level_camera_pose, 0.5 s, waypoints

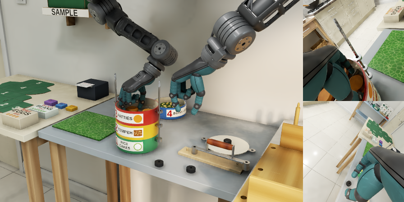R 88 292 788, 0 100 0, -85 0 52, 16, tips 15 25 124, 15 69 126, 6 43 74, -10 41 66. L -70 402 1101, -8 99 11, 89 2 45, 30, tips 15 -16 124, 15 -78 126, 6 -43 74, -10 -40 66. Base. Camera 1294, 0 33 95, 100 0 0
R522573447500600500415500552016t500500500i500500500m500500500r500500500 L482600525492599511589502545030t500500500i500500500m500500500r500500500 B500500500

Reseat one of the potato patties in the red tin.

R522573447500600500415500552017 L486601526496599513598502518030
